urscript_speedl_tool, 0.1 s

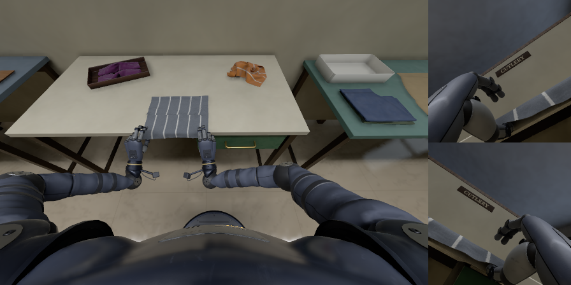R -58 556 407, -13 21 97, -3 -98 20, 45, tips 15 17 124, 23 77 126, 6 77 125, -10 40 66, -21 39 59. L -325 553 405, 8 19 98, -1 98 -19, 46, tips 15 -16 125, 23 -77 125, 6 -77 125, -10 -40 66, -21 -39 59. Base. Head 0 57. Camera 1403, 0 84 54, 100 0 0

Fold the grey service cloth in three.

speedl(in_tool([0.001, 0.016, -0.002, 0.00, 0.00, 0.00]), a=5) # right
rq_move(143) # right
set_thumb([0.000, 0.031, 0.000]) # right
set_index([0.000, -0.022, 0.000]) # right
set_middle([0.000, 0.000, 0.000]) # right
set_ring([0.000, 0.000, 0.000]) # right
set_little([0.000, 0.000, 0.000]) # right
speedl(in_tool([-0.001, -0.015, -0.002, 0.00, 0.00, 0.00]), a=5) # left
rq_move(143) # left
set_thumb([-0.004, -0.034, 0.002]) # left
set_index([0.000, 0.012, 0.000]) # left
set_middle([0.000, 0.012, 0.000]) # left
set_ring([0.000, 0.000, 0.000]) # left
set_little([0.000, 0.000, 0.000]) # left
set_base([0.000, 0.000, 0.00])
set_head([0.00, 0.00])
